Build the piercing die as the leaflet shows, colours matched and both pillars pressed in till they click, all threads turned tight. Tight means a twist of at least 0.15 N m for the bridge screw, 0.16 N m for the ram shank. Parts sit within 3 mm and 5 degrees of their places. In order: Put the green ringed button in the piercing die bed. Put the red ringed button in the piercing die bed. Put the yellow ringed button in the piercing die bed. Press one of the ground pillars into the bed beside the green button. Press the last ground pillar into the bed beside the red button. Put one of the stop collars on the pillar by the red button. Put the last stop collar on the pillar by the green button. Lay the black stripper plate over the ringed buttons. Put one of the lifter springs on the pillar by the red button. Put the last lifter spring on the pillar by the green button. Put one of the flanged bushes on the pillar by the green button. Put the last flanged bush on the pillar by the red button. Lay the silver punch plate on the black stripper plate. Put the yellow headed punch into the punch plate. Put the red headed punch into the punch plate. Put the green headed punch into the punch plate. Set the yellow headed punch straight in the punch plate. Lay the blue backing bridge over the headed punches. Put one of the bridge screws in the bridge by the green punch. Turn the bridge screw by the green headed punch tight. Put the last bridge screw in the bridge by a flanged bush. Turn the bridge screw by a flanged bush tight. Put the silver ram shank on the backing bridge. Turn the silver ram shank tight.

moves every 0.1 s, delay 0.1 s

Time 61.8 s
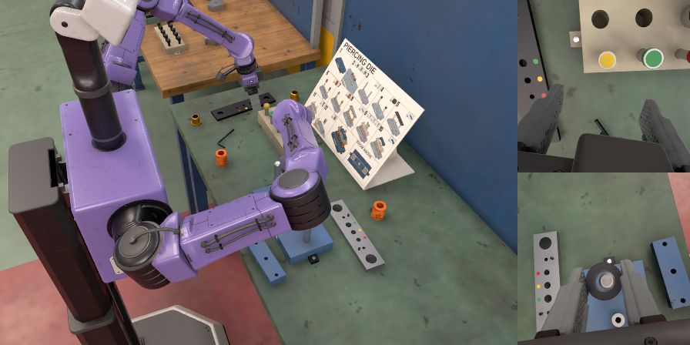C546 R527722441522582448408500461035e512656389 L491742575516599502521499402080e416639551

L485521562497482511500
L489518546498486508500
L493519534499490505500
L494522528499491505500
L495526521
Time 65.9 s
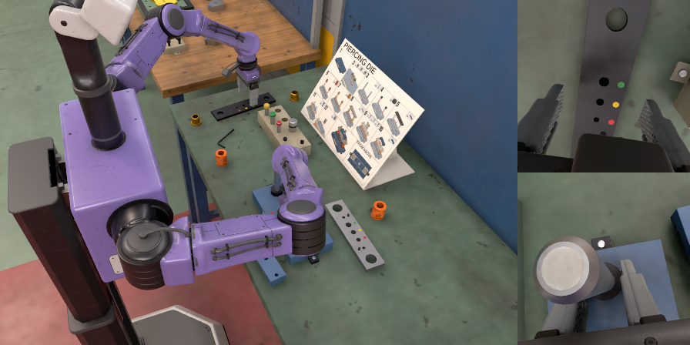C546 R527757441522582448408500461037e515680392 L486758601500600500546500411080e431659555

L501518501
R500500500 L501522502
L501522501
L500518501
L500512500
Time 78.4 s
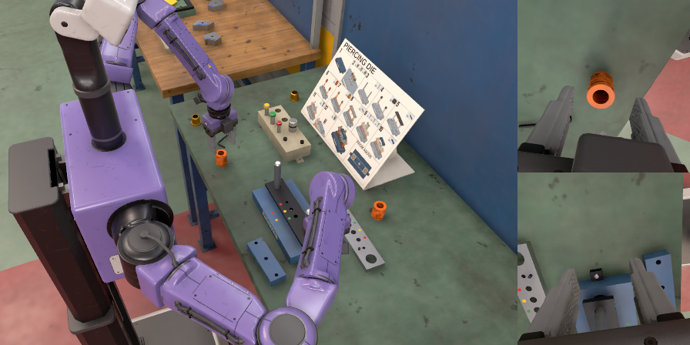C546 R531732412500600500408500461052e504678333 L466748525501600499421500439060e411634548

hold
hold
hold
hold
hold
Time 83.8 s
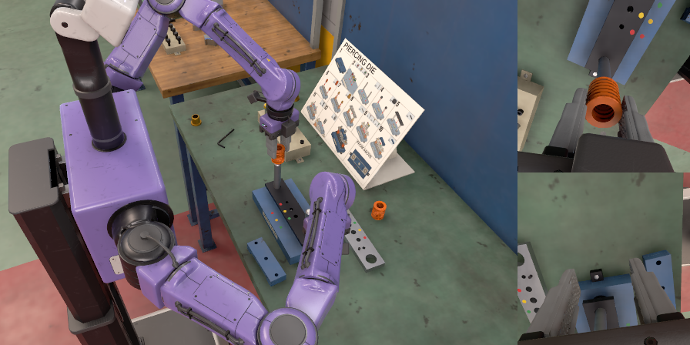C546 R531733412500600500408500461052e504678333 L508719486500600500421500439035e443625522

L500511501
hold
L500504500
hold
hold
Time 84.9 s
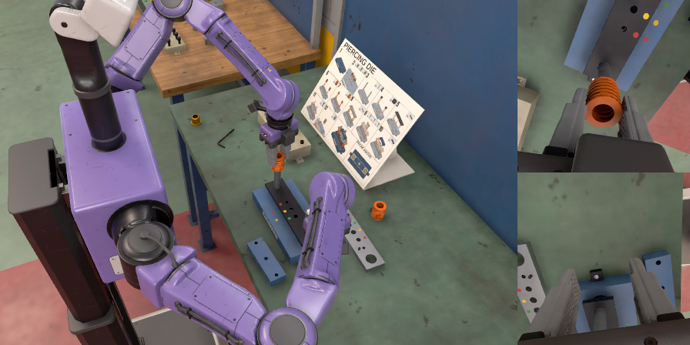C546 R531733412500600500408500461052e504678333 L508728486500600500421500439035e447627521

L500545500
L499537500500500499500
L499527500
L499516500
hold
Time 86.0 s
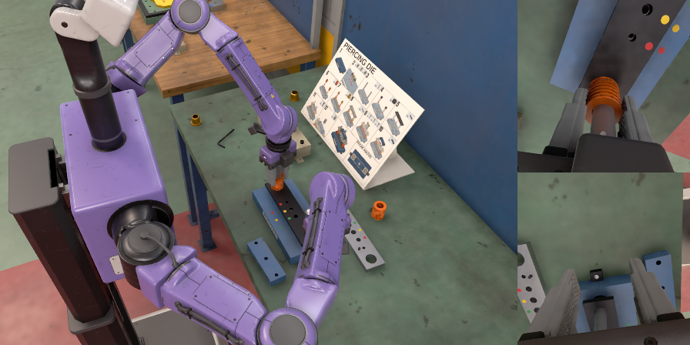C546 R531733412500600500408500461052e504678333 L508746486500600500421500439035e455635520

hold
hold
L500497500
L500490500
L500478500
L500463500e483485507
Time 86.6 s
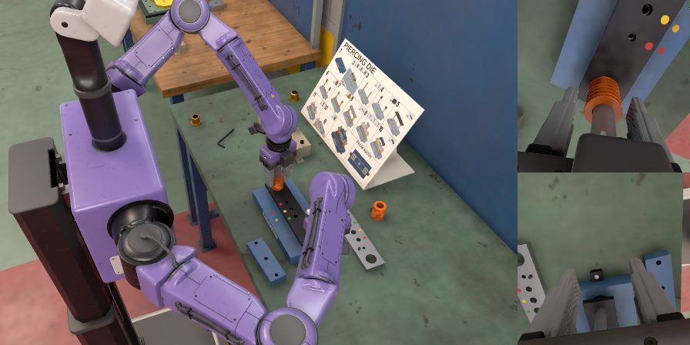C546 R531733412500600500408500461052e504678333 L508745486500600500421500439052e454635520

L500451500
L499444500
L499448500
L500458500
L500472500
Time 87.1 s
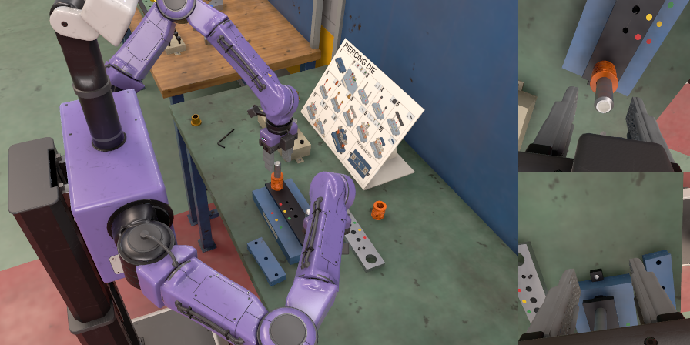C546 R531733412500600500408500461052e504678333 L508728486501600500421500439052e447628522

L500484500
L500493500
hold
hold
hold
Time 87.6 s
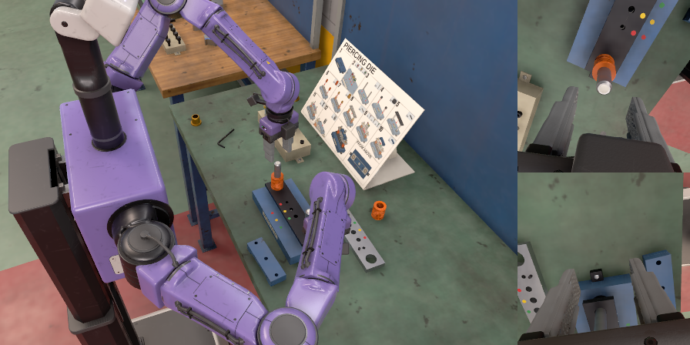C546 R531733412500600500408500461052e504678333 L508721486500600500421500439052e444625522

hold
B500500499
B502500494
B505500483
B509500468
R501501499 B513499455
R501501498 L502500498 B516499444
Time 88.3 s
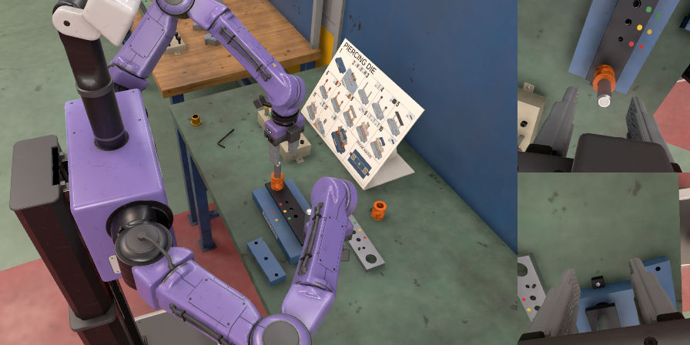C546 R532732406500600500406500466052e502678330 L513721482501600500418500443052e449625521

L502500498 B519499435
R500500498500501500500 B521499427
L500500499 B523498420
B524498416
B524498415
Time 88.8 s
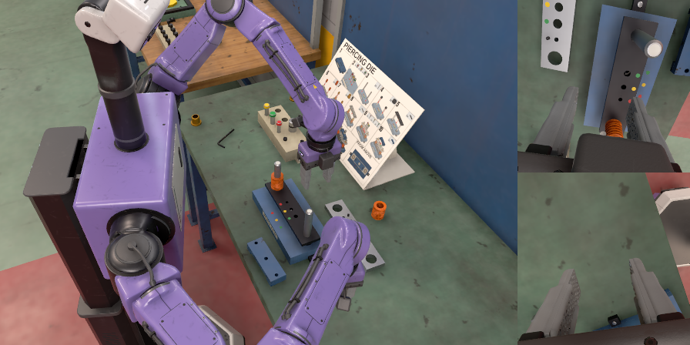C546 R534733379500600500400500491052e486678313 L533721456500600500406500465052e479625511

B524498417
B523498419
B522498425
B520498433
B517499442
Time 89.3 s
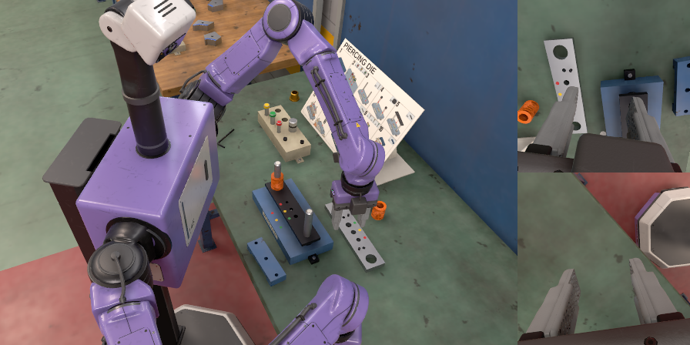C546 R527733348500600500402500518052e463678297 L548721422500600500400500492052e511625490

B514499453
B510499464
R500499502 L499499502 B506499477
hold
R501499502500499500500 L499499503 B500500505
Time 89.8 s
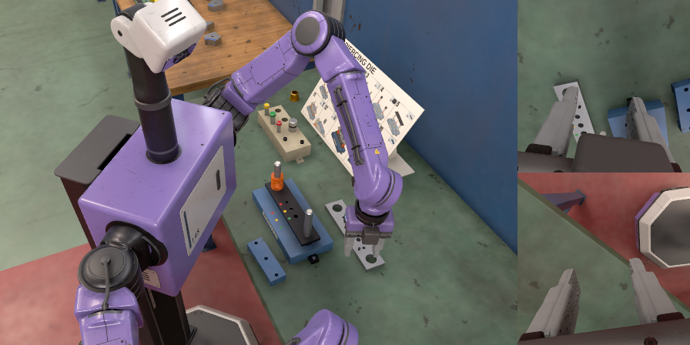C546 R521733334500600500405500531052e448678292 L551721405500600500400500505052e526625475

R500499502 L500500503 B500500518
B500500532
R501500502 B500500545
L501501502 B500500556
R501500502 L500500502 B500500566
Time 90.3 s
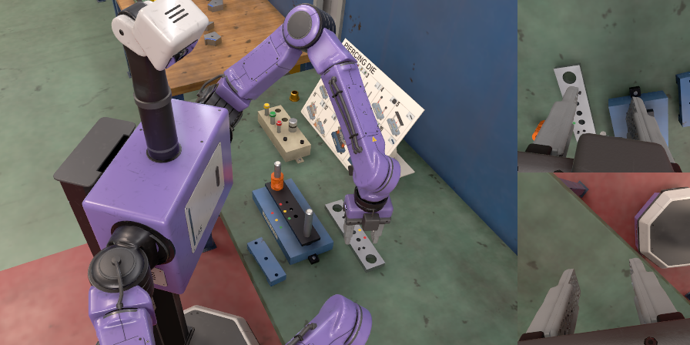C546 R529733343500600500402500521052e458678293 L553721417500600500400500496052e522625481

B500499574
B500499580
R500500501 B500499584
L500500501 B501499585
B501499585
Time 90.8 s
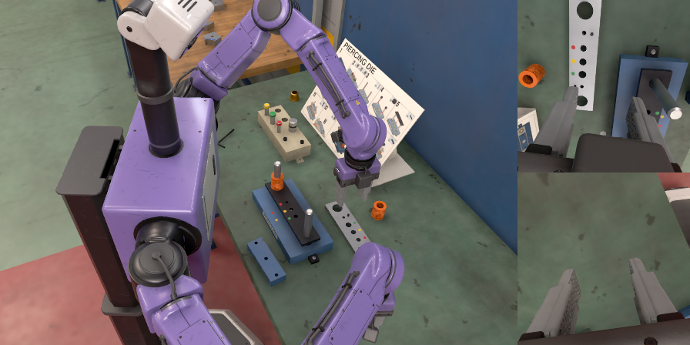C546 R548733370500600500400500495052e491678303 L551721448500600500405500470052e505625501

B500499583
B500499579
L499499500 B500499571
B501499562
B500499553
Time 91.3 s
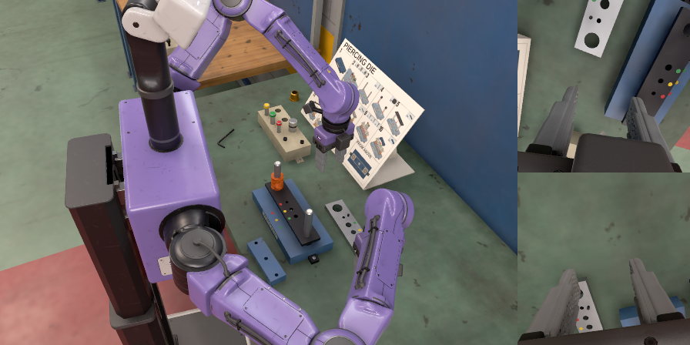C546 R558733403500600500405500469052e523678323 L541721478500600500416500445052e482625518

B501499541
R500500499 L500500498 B500499529
B501499515
R500500498 L501500498
hold
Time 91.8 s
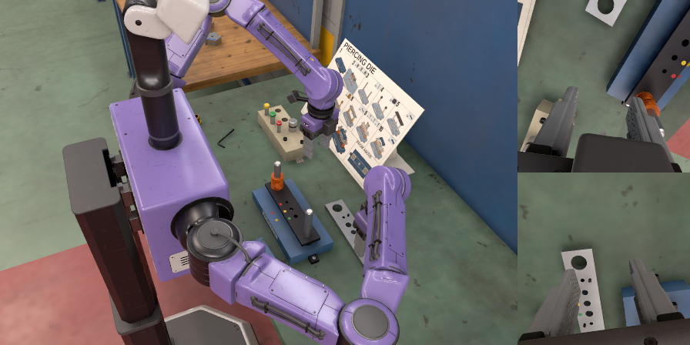C546 R560733416500600500409500458052e536678336 L534721489500600500423500436052e469625523

hold
hold
hold
R500500502 B500500500
R503502508500501500500
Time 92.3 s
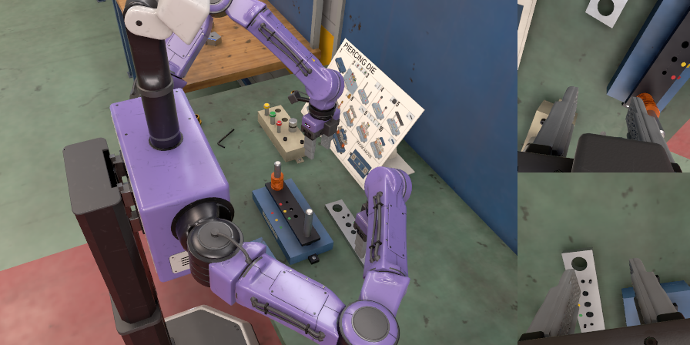C546 R560733416500600500409500459052e535678335 L535721489500600500423500436052e470625523

R507506519500503500500
R513511537500506500500
R519516554500508500508
R524520568500510500500e525510565
R526522575500511499500e522512574
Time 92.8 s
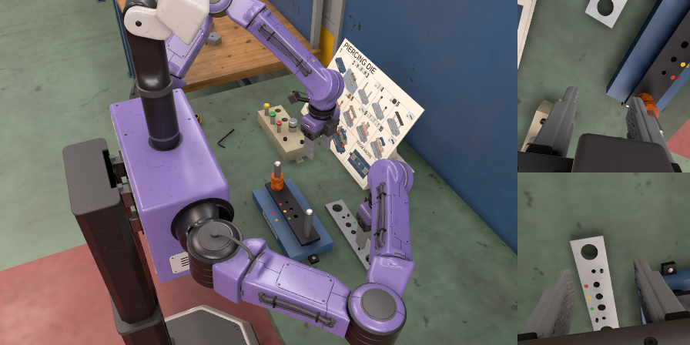C546 R565736426499600500407499464060e540678344 L535721489500600500423500436052e470625523

R527523577500512499500e516514578
R527524577501512499500e510513583
R526523577501512499500e502513584
R525522574501511499500e494512582
R520518562501509499500e490511572
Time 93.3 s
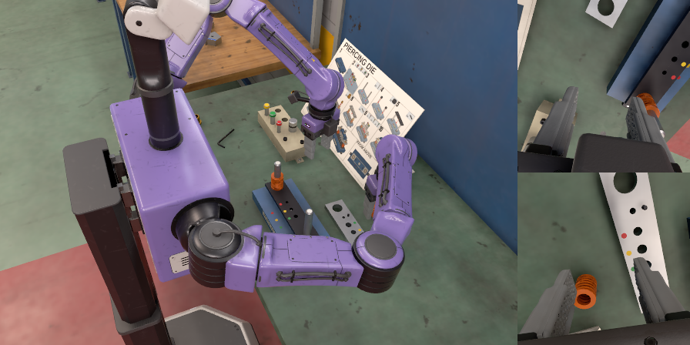C546 R575745455499600499402499479060e547683374 L535721489500600500423500436052e470625523

R515514546501507499500
R509508527
R505504513
hold
hold
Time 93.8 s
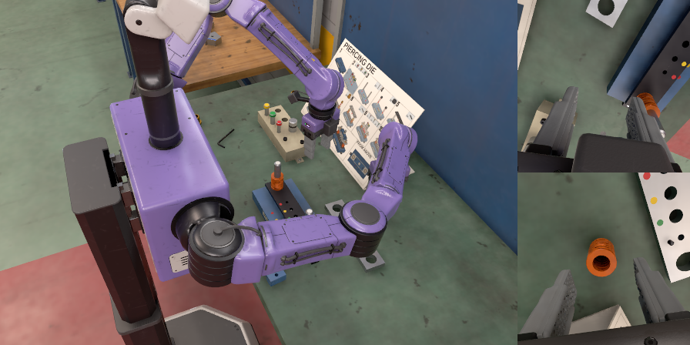C546 R580749470499600500401499486060e544686395 L535721489500600500423500436052e470625523

hold
hold
hold
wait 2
R501500500
hold
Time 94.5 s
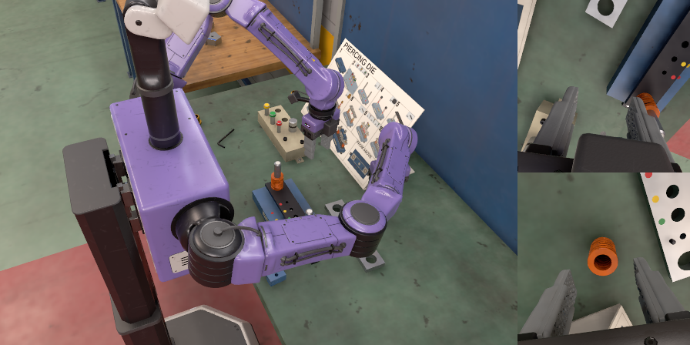C546 R581749470500600500401500486060e544686395 L535721489500600500423500436052e470625523

hold
hold
hold
R500507500
R500515500
R500524500
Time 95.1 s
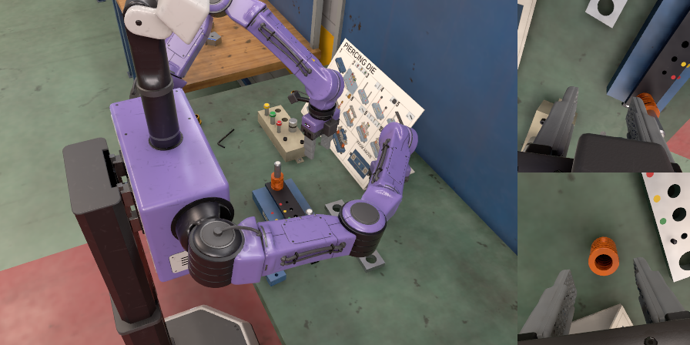C546 R581750470500600500401500486060e544686395 L535721489500600500423500436052e470625523

R500529500
R500528500
R500523500
hold
R500507500
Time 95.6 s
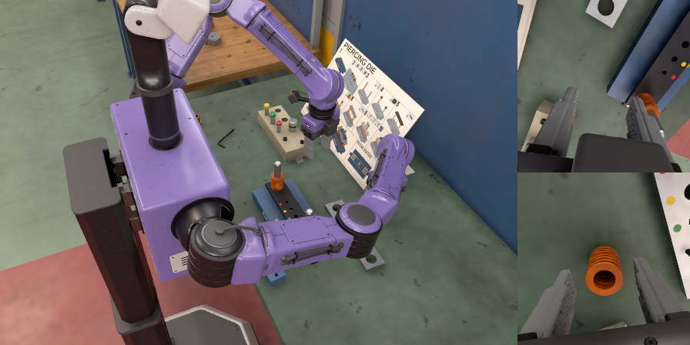C546 R581760470500600500401500486060e542690397 L535721489500600500423500436052e470625523

hold
hold
R500500500
R500500500500501500460
R500500500500501500460e499504499
R500500500500500500460
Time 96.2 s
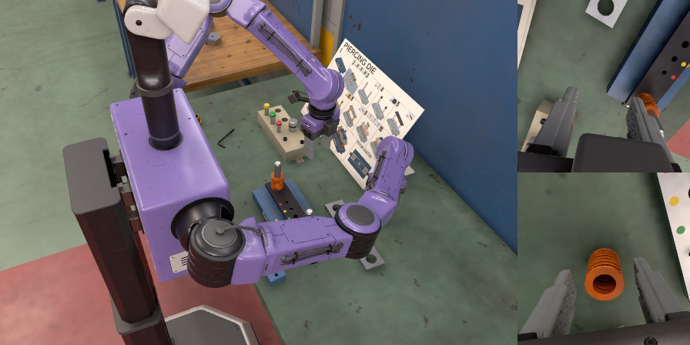C546 R581761470500600500401500486052e542691397 L535721489500600500423500436052e470625523

R500500500500500500490
R500500500500500500490
R500500500500500500490
hold
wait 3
R499489500 L499502509500497500500
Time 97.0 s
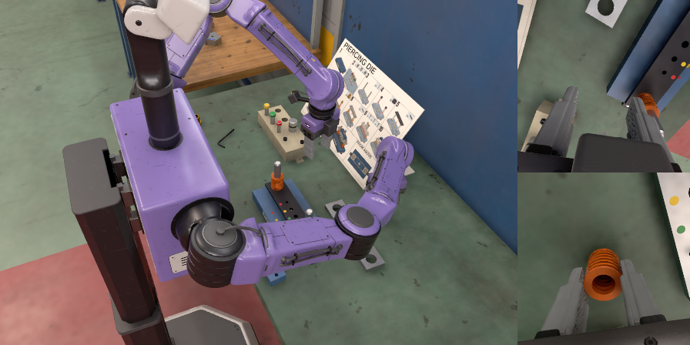C546 R581761470500600500401500487035e542692397 L535721489500600500423500436052e470625523

R497477498 L499505520499494499500
R486461493 L498509541499488499500
R471450485e513476463 L496513558498483498500
R454446476e514473452 L495516573498478497500
R442446470e511472447 L494518579498476497500
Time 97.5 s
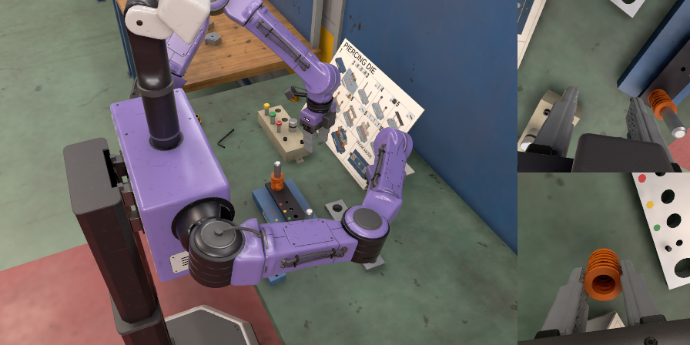C546 R577750468500600501401501487035e544687392 L535724501502600499431500427052e467626527

R435447466e508468450 L495519582498475497500e477516533
R431448464e504467455 L495519582498475497500
R430449463e500465458 L495520583498475496500e480520528
R430451463e497465463 L495520584499475496500e483520525
R429455463e495465467 L495520584500475496500e485522523
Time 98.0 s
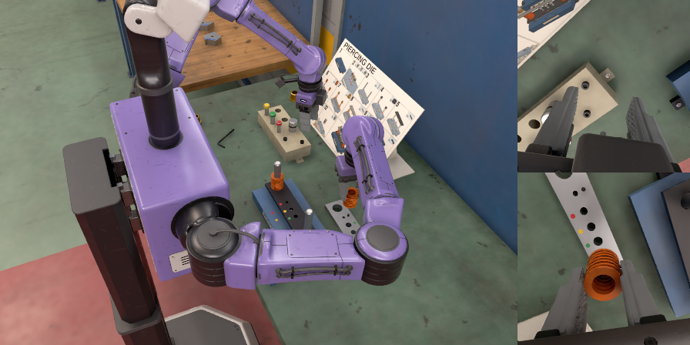C546 R552730456501600501401501487035e547675373 L533731532507600496459499409052e459631539

R430461463e493468471 L495519584500475496500
R439472468e494476476 L495519584500475496500
R452484474 L495519584500475496500
R470493484 L496519585500475496500
L496520585501475496500
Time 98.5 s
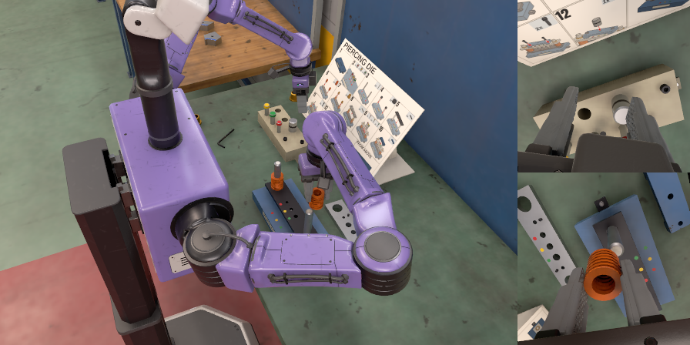C546 R529718444501600501401501487035e545664362 L532739564513599498490499400052e455640548

L496521585501475496500
L496522584501475496500
L496523582501475496500
L496524578502476496500
L497522564502481497500
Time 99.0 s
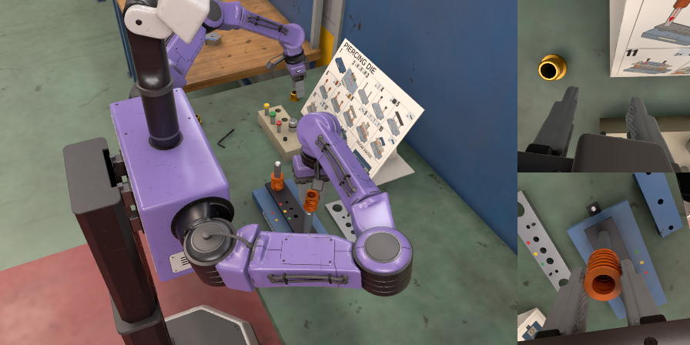C546 R526717443500600500401500487035e545663361 L530747597517599503523499403052e458653553

L498518548502486498500
L500511527501492498500
L501505513
hold
hold
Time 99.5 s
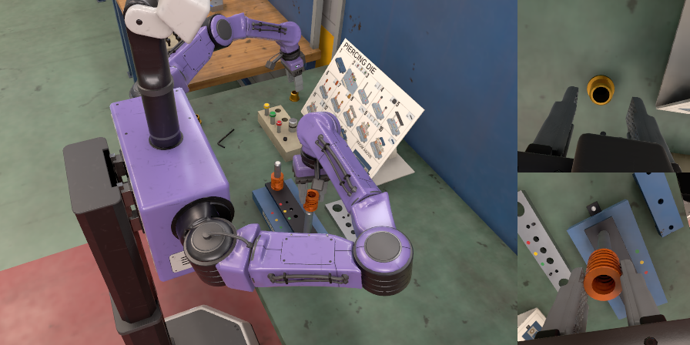C546 R526718443500600500401500487035e545663361 L530753612518598507538499408052e463667554

L501500500
hold
R500500500
R500504500
R499509500500500499500
R499513500
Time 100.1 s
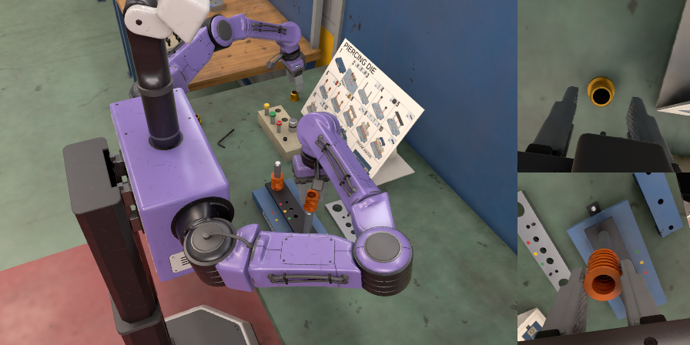C546 R526718443500600500401500487035e545663361 L530753612519598507539499408052e464668554

R499514500
R500513500
R500511500
hold
hold
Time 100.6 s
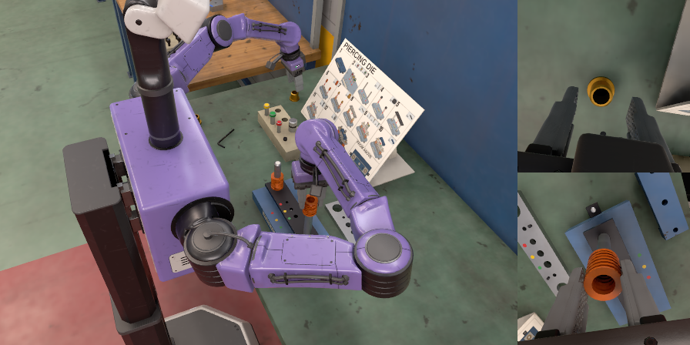C546 R526723443501600500401501486035e545665361 L530753612519598507538500408052e464668554

hold
hold
R500508500
R500518499e502515498
R500533499
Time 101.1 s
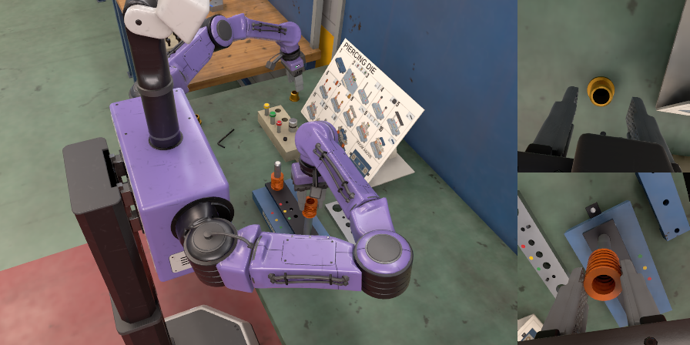C546 R526724443501600500401501487035e545666361 L530753612519598507538500408052e464668554

R500544499
R500548500
R499545500501500500500e501529501 Le500501500
R499536500
R499527500
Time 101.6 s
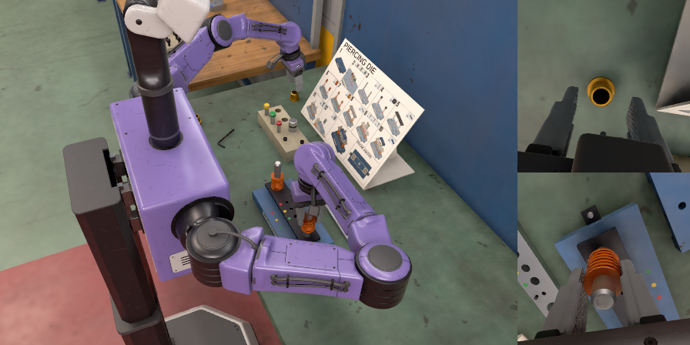C546 R526741443501600500401501486035e546675362 L530753612519598507539500408052e464668554

R500516500
hold
hold
hold
R499501499500500500517 L500507500
L500515501
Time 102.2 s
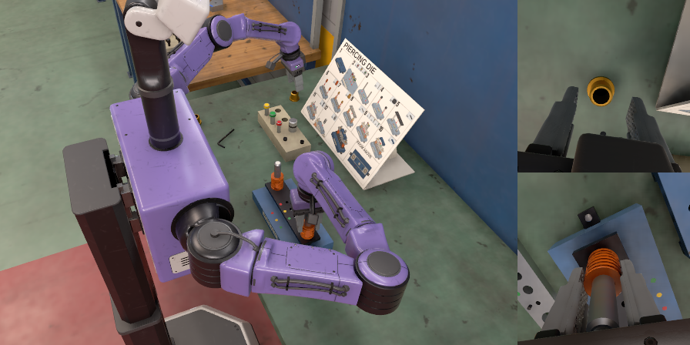C546 R526746443501600501401501487035e546680362 L530753612519598507538500408052e464668554

L501525501
R500500500 L501530501
L501529501
L500524501
hold
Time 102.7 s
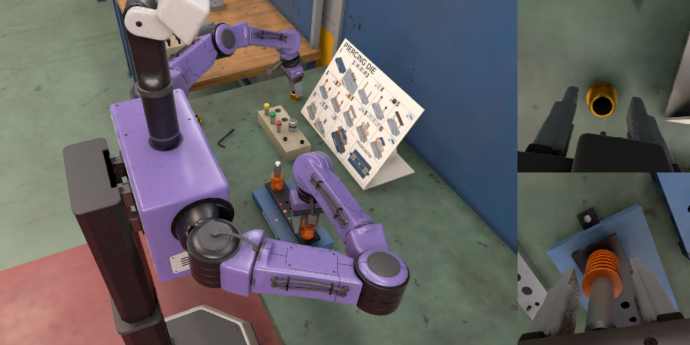C546 R526746443501600501401501487052e546680361 L530761612518598507539499408052e466674553

L500507500
L500502500
hold
hold
L500500500500500501460
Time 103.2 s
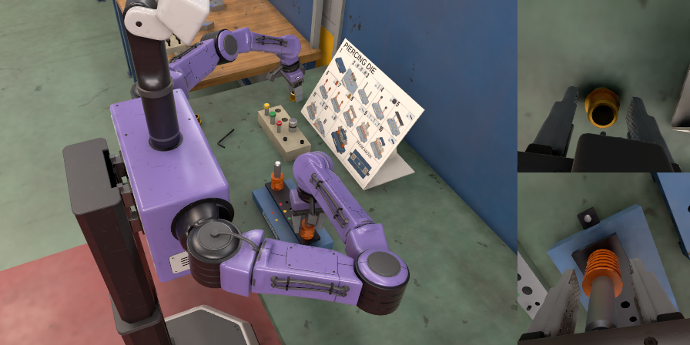C546 R526746443501600501401501487052e546680362 L530765613519598507539500408052e467678552

L500500500500500501460
L500500500500500500460
hold
hold
hold
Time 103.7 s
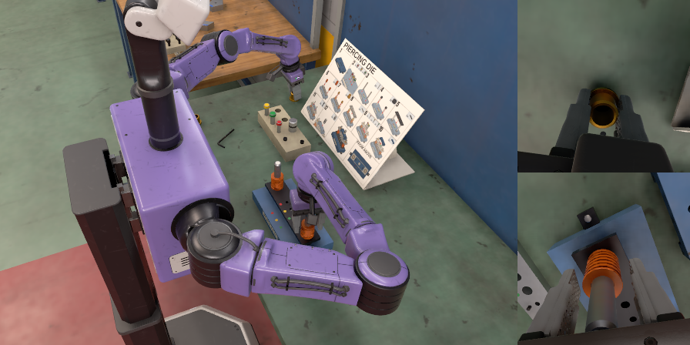C546 R526746443501600501401501487052e546680362 L530765613519598507539500408028e467678552

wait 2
R500491500 L500490499
R500480500 L500480496
R500463500e500479499 L500468481500504500500e483458507
R501451500e499473498 L499462461500508500500e475443507
R504449499e499473498 L500462440500513500500e470436503
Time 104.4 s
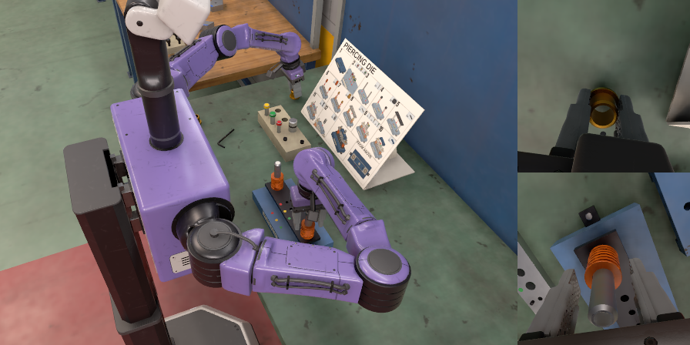C546 R526742443501600501401501487052e546677361 L530761612519598507538500408028e465673553

R507455499 L499465426500516500500e471437498
R512467499 L499468419500518500500e473443493
R517478500 L499470417500518501500e478450489
R519487500 L499472416499519501500e483456486
R520494500 L499474415499519501500e488460484
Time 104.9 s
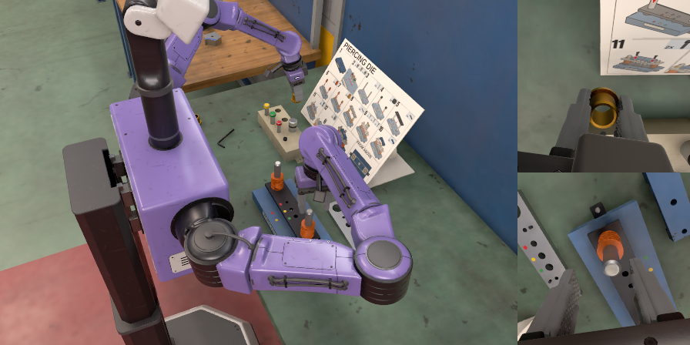C546 R529726443501600501401501487052e545669360 L530748586520598504520500402028e455649553

R519497499 L499476415499519501500e492463482
R521500499 L499478414500519501500e495467481
R530504500 L499481414500519500500e499470479
R542508500 L499483413500519500500e502473478
R557512500 L499485414499519500500
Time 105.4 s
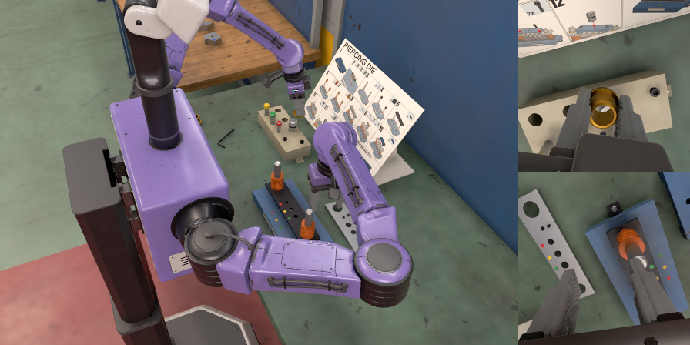C546 R537724443500600501401501487052e545669359 L529739554520598499495500400028e451635546

R569515500499500500500e502516504 L499485413499519501500
R575517500e503516509 L499486413499519501500
R576517500e503516512 L499486413500520501500e514482474
R564515499e503512512 L499487413500519500500
R548512499e502510511 L499487413499519500500
